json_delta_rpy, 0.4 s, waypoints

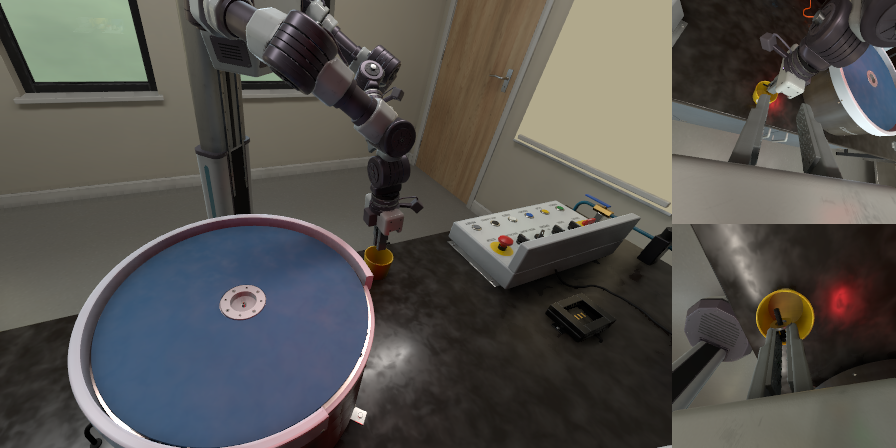R 574 -270 86, 6 6 -100, 69 -73 0, 8. L 507 -151 289, 44 -68 -59, -67 -68 28, 34. Camera 661 -908 610, -25 77 -59, 92 37 9

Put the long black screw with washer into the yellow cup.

{"right": {"position": {"x": 1.6, "y": -1.3, "z": -30.9}, "rotation": {"roll": 0.1, "pitch": 0.0, "yaw": 0.0}, "grip": 0.00}, "left": {"position": {"x": 0.1, "y": 0.0, "z": -0.2}}}
